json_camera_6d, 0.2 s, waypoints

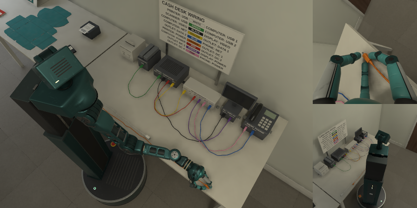R 277 445 1215, 61 73 31, -51 5 86, 23, tips 0 -20 152, 17 10 152, -17 10 152. Base. Camera 1292, -3 -53 -85
{"arm": {"position": [0.277, 0.445, 1.215], "rotation": [-0.614, 0.679, -0.403, -0.507, 0.053, 0.860], "gripper": 0.023, "thumb": [0.000, -0.020, 0.152], "index": [0.017, 0.010, 0.152], "middle": [-0.017, 0.010, 0.152]}, "base": [0.000, 0.000, 0.000]}

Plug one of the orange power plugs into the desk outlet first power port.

{"arm": {"position": [0.277, 0.447, 1.218], "rotation": [-0.613, 0.679, -0.404, -0.509, 0.051, 0.859], "gripper": 0.014, "thumb": [0.000, -0.015, 0.152], "index": [0.013, 0.008, 0.152], "middle": [-0.013, 0.008, 0.152]}, "base": [0.000, 0.000, 0.000]}
